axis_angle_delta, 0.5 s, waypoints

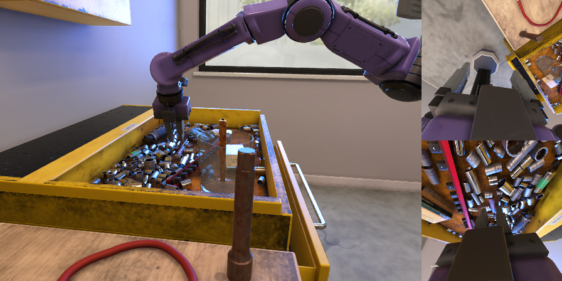R 451 -670 81, -25 -30 -92, 76 -65 0, 21. L 526 -27 351, 0 0 -100, 0 -100 0, 94. Camera 795 33 307, -53 -80 -30, -84 55 2

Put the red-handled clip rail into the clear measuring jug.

right position: -1.0 -1.2 -1.5; rotation: -0.80 0.60 0.01 5.3
left position: 0.0 0.0 0.0
